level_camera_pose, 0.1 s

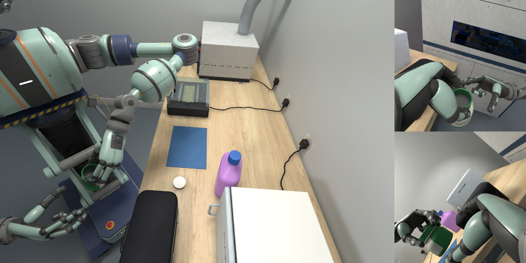R -328 524 189, 61 0 79, 79 0 -61, 90, tips 15 -6 124, 23 97 127, 6 100 126, -10 40 66. L -279 475 256, -64 70 -31, -44 0 90, 38, tips 15 -19 124, 23 -71 125, 6 -75 126, -10 -43 56. Camera 697, 4 74 67, 100 -5 0
R418631297561500579579500439090t500500500i500500500m500500500r500500500 L430619314436570469456500590038t500500500i500500500m500500500r500500500

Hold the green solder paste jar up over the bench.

R418631297561500579579500439091i500503499 L429618313436571469456500590023t506455482i498523492m499524491
